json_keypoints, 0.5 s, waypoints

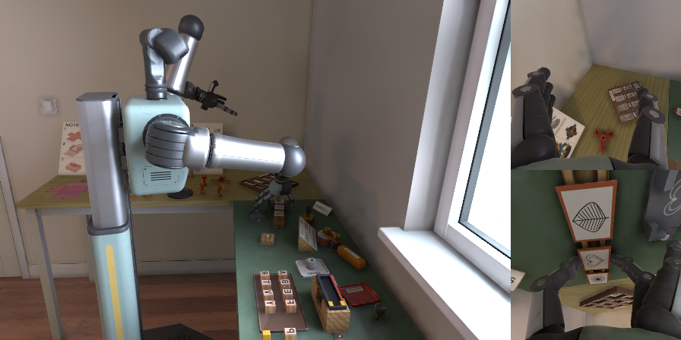R 536 158 21, 10 32 -94, -93 37 3, 41, tips 0 -31 145, 23 100 132, 0 28 146, -23 100 132. L 401 567 391, 87 28 -40, 20 -95 -23, 126, tips 0 76 145, 23 -74 147, 0 -74 147, -23 -74 147. Base. Camera 34 -1100 627, 28 91 -31, 96 -29 2
{"right": {"points": [524.1, 119.8, 134.3, 564.3, 147.1, 20.4, 507.9, 169.4, 22.0], "thumb": [0.0, -30.5, 144.8], "index": [23.0, 99.5, 131.7], "middle": [0.0, 27.9, 146.3], "ring": [-23.0, 99.5, 131.7]}, "left": {"points": [296.3, 532.7, 439.6, 415.8, 497.2, 374.8, 385.8, 636.3, 408.2], "thumb": [0.0, 75.7, 144.9], "index": [23.0, -74.1, 146.5], "middle": [0.0, -74.1, 146.5], "ring": [-23.0, -74.1, 146.5]}, "base": [0.0, 0.0, 0.000]}

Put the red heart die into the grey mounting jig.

{"right": {"points": [501.0, 110.7, 180.1, 532.6, 142.2, 66.4, 490.0, 156.9, 67.6], "thumb": [0.0, -21.3, 143.2], "index": [23.0, 87.9, 140.1], "middle": [0.0, 15.4, 143.8], "ring": [-23.0, 87.8, 140.1]}, "base": [0.0, -0.1, 0.000]}
